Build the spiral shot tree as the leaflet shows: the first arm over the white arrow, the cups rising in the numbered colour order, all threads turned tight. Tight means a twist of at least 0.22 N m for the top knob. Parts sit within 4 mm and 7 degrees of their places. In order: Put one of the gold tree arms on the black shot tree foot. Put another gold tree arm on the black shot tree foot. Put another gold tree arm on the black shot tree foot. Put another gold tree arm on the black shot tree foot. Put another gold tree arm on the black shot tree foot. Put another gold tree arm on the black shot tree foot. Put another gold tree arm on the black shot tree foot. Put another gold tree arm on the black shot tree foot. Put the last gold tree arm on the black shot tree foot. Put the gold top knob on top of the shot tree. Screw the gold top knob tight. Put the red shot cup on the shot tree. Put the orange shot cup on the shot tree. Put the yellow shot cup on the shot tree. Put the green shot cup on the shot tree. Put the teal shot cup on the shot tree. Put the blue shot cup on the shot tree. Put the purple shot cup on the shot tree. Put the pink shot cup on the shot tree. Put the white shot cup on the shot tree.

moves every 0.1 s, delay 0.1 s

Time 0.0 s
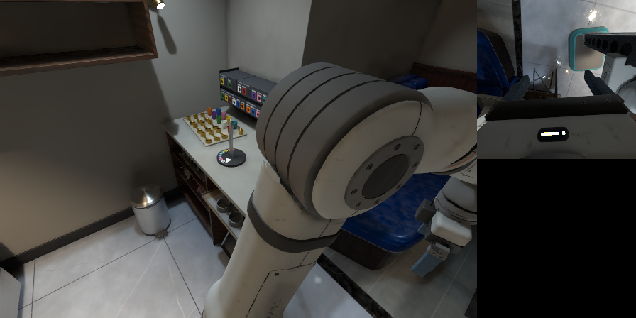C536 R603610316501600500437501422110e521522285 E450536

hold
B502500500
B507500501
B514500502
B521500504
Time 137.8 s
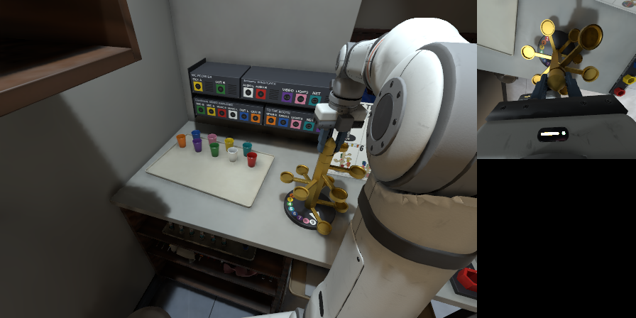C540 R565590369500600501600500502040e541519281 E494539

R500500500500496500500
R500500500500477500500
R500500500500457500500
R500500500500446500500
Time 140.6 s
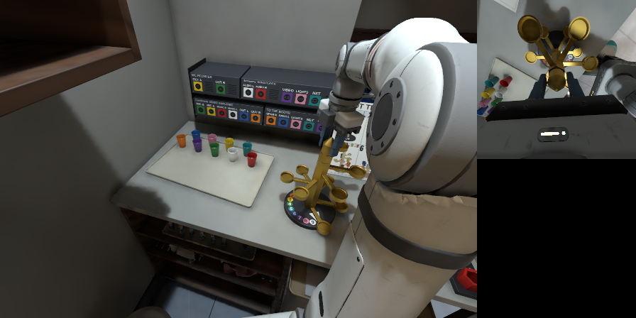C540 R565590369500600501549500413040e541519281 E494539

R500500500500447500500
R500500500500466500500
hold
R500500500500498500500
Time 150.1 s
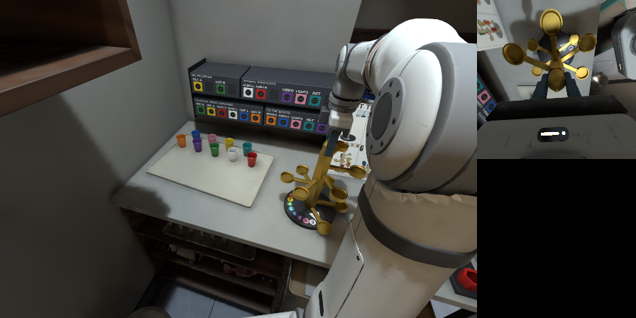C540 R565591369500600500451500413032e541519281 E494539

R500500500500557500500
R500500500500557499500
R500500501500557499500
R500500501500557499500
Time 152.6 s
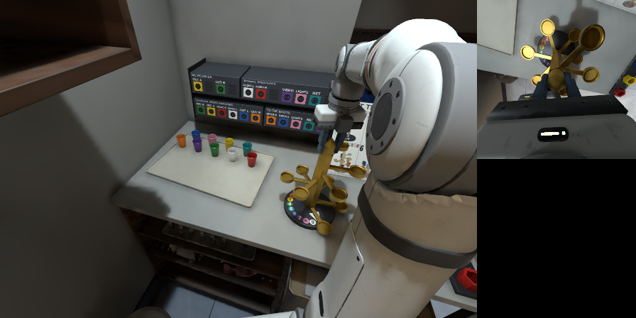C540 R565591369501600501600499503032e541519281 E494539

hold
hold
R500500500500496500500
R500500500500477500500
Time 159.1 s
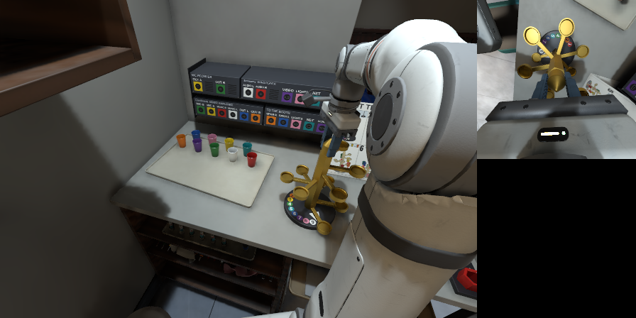C540 R565591369500600501495499600032e541519281 E494539

R500500500500514500500
R500500500500509500500
hold
hold
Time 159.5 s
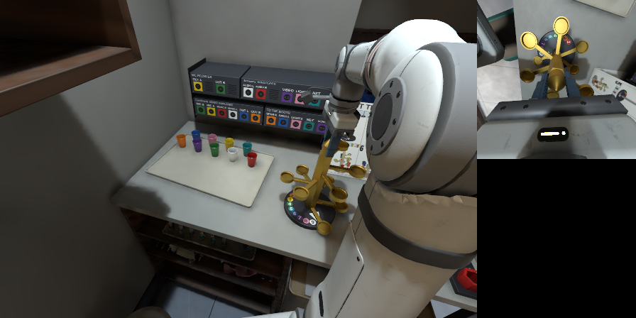C540 R565591369500600501507499600032e541519281 E494539

R500500500500502500510
hold
R500500500500501500500
hold
hold
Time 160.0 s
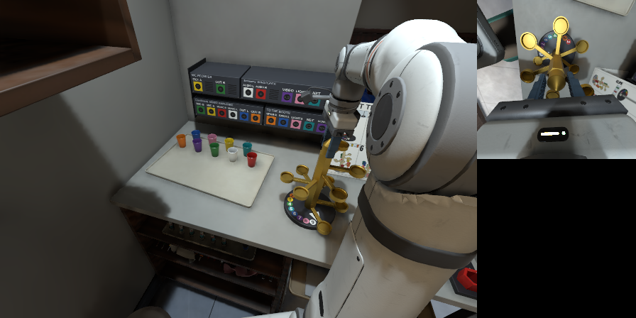C540 R565591369500600501508499600042e541519281 E494539

hold
R500494500
R500486500
R498477501500499499500
R496471504500499498500
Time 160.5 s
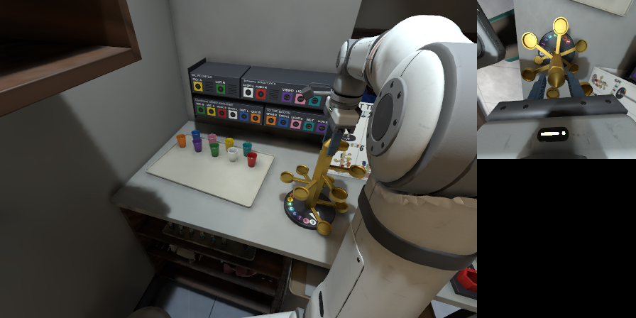C540 R565586369501600501508499600042e541519280 E494539

R490475509500497495500
R484484515500494491512
R473496525500491486500
R465507533500489482500
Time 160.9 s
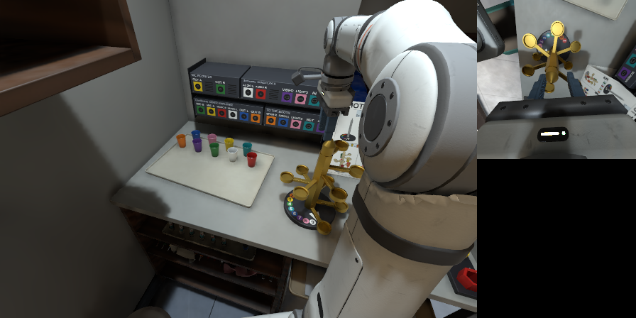C540 R558579375513599501500499600047e539519284 E494539

R460519538501487480500
R460527539502486480500
R461532538503487481500
R462535537504488482500
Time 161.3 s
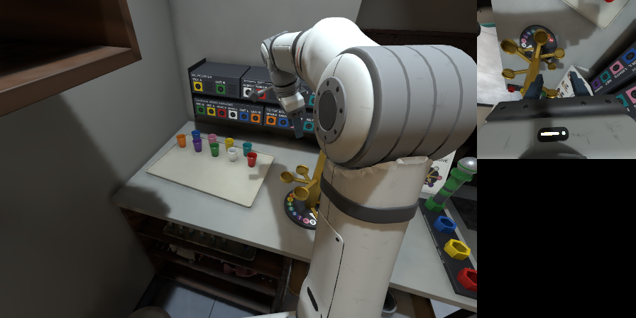C540 R542589391540591508481499598054e532523296 E494539

R463538536505487482500
R464538536505486483500
R465540537506485483500
R467541537507485483500
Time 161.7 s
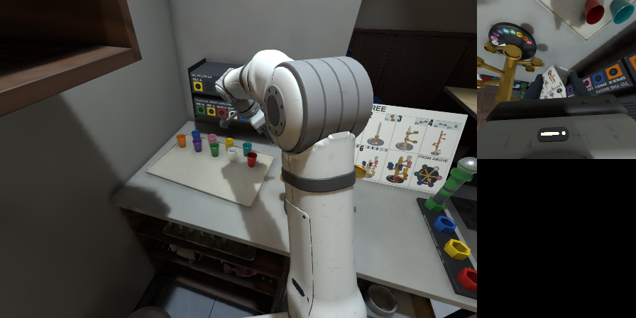C540 R527604407559577524462500593054e521530310 E494539

R469543536508484484500
R473545536508484486500
R482546532507487489500
R492543526506491493500
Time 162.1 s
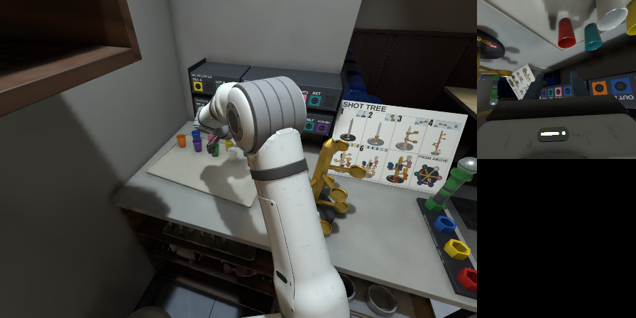C540 R516620420566562543445500584054e512537320 E494539

R501532517504495497500
R506520509502498499500
R505509503500499500500
hold
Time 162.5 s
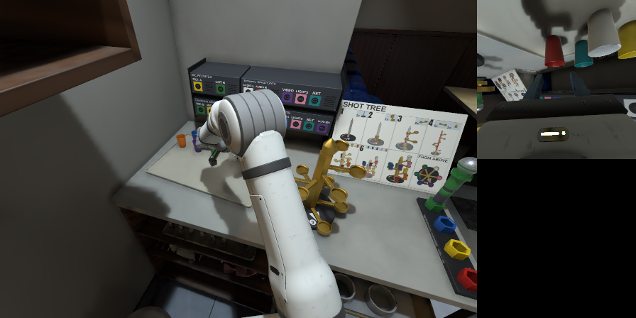C540 R516633426565557550440499580054e508546329 E494539

hold
hold
R500500500
R501502501
R504504502
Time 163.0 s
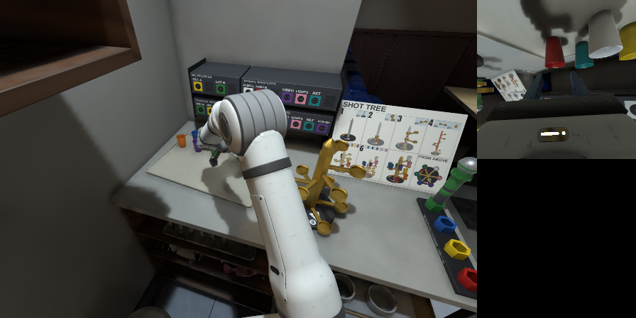C540 R516633426565557550440499580054e508546329 E494539

R507508504500499499500
R509512505
R508515505500499500500
R505514503
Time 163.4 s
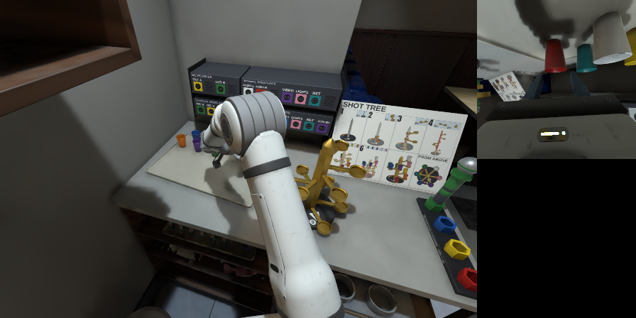C540 R519638428565557550439500579054e509548332 E494539

R502512500
R499510499
R499506500
R500502500
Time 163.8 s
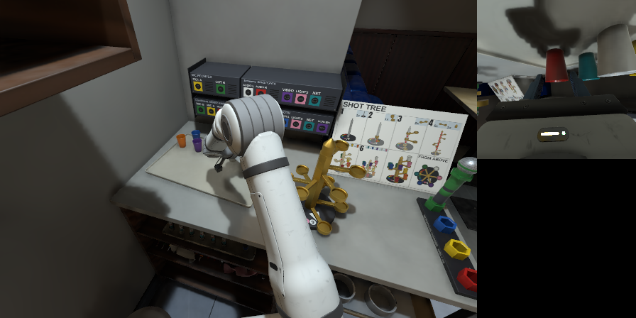C540 R519642429565557550439500579054e508550333 E494539

hold
hold
R500499500500500500486
hold
hold
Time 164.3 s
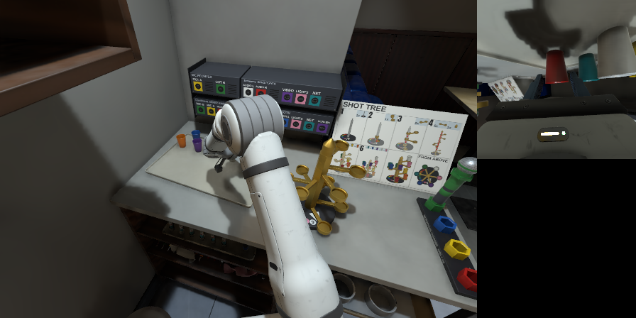C540 R519642429565557550439500579051e509550333 E494539

R500500500
hold
R500500500500500500496
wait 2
R500494500
R500485500
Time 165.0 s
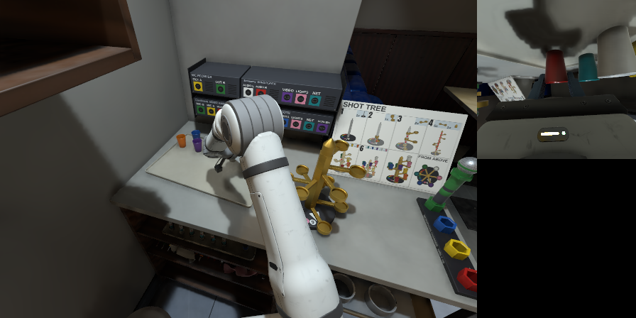C540 R519642429565557550439500579042e509549333 E494539

R501469498
R504456496500499500500
R510445493500497500500
R516440489500495500500
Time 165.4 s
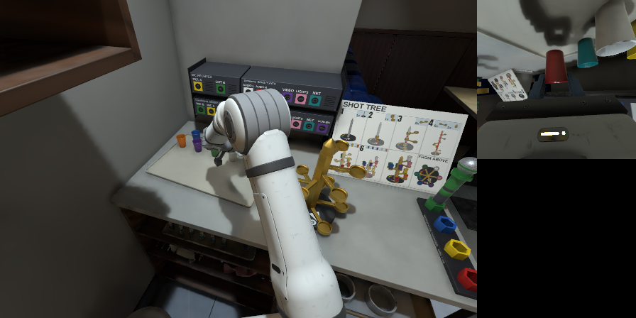C540 R520628428564557551438500578042e513541325 E494539

R520438485500493500500
R523439483500493500500
R525440482500492500500
R525441482500491500500
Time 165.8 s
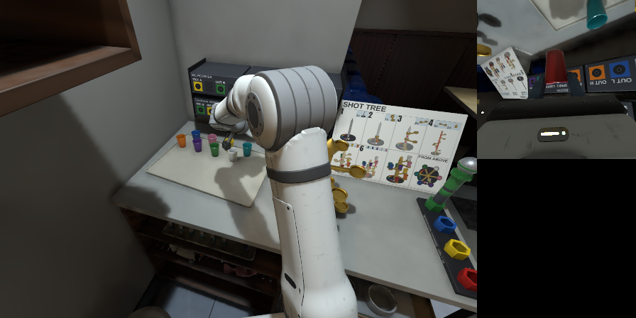C540 R529603421559557557430500572042e523528307 E494539

R525441481500489500500
R526442480500488500500
R526443480500486500500
R526444480500484499500
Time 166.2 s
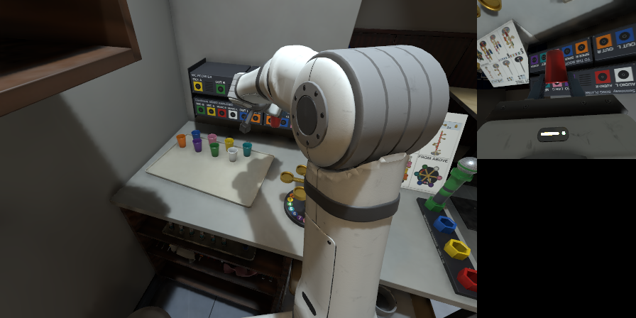C540 R538581414550557565421500561042e530521291 E494539

R524449480500483499500
R522456481500483500500
R519465483500483500500
R517473484500484499500
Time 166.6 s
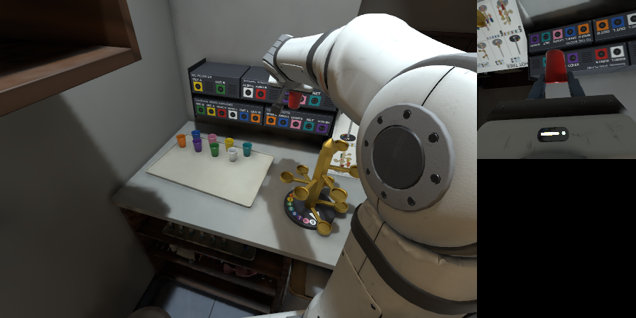C540 R549558405531557576408500538042e537518267 E494539

R515480484500486499500
R514485484500488500500
R514490484499488500500
R514494483499488500500
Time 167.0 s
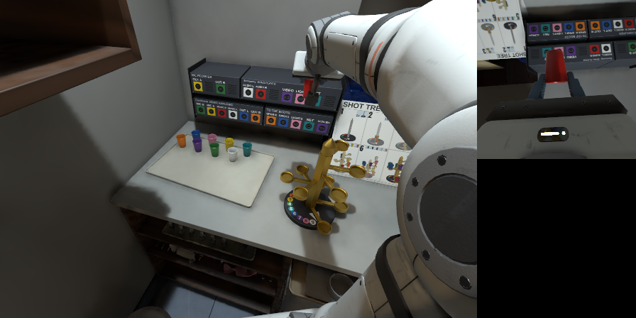C540 R556551398516556581402500520042e536518259 E494539

R515497480500488500500
R516501477500488500500
R519506473500487499500
R521512469500486499500
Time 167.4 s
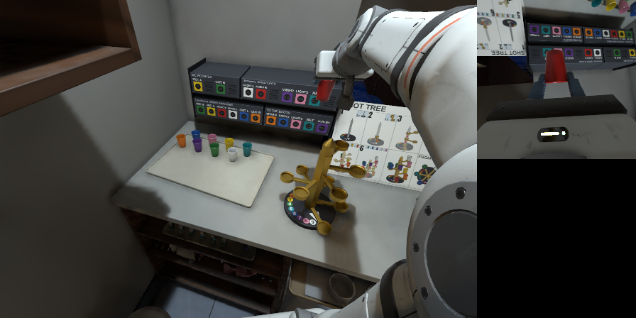C540 R562550389502557582400500502042e532519253 E494539

R524520464500486500500
R526528459500485500500
R527535457500485500500
R526540456500485499500
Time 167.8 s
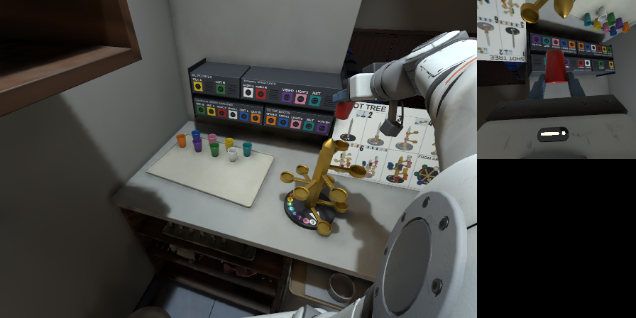C540 R571558376488557581401501485042e527519252 E494539

R524545457499485499500
R522549458499485500500
R519552461499484500500
R516555463499482500500
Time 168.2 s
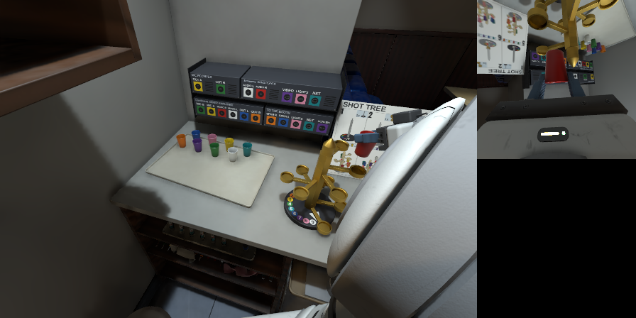C540 R581575358471557577407502464042e528518259 E494539

R511559466499478500500
R505562469499475500500
R496565476498471499500
R488566483498467499500
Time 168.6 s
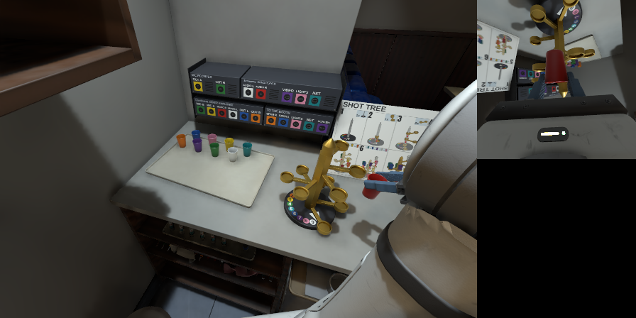C540 R586599344450556566421502439042e545518270 E494539

R478564494499464500500
R472559503500465500500
R469546510500471499500
R471531515500480499500
